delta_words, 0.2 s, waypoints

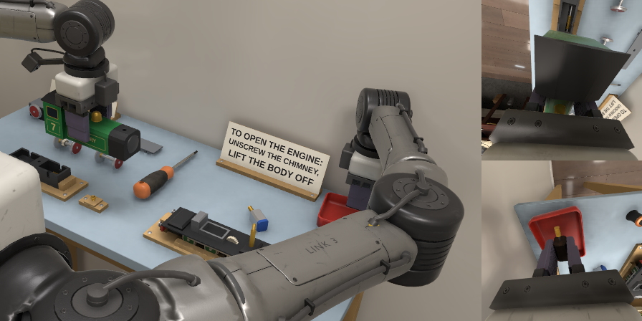R 270 587 837, 0 100 0, -39 0 -92, 19. L -207 497 857, 0 100 1, 47 0 88, 44. Base. Camera 1499, 5 53 84, 100 -10 0

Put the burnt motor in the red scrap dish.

R down 9 close 19 L right 0 tipaway 0 close 7 B500500500
